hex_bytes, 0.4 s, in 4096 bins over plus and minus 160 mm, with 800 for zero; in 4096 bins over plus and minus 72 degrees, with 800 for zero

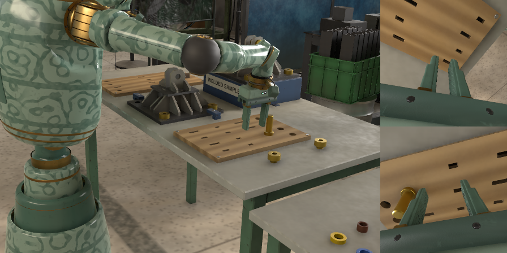R 202 487 1335, -5 100 6, -84 -1 -54, 54. L -267 391 1950, -1 100 1, -66 0 -75, 18. Base. Camera 1376, 1 35 94, 100 -2 0

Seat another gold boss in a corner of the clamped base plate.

C909037AD8028447FE82B800800800800800800D68800800800
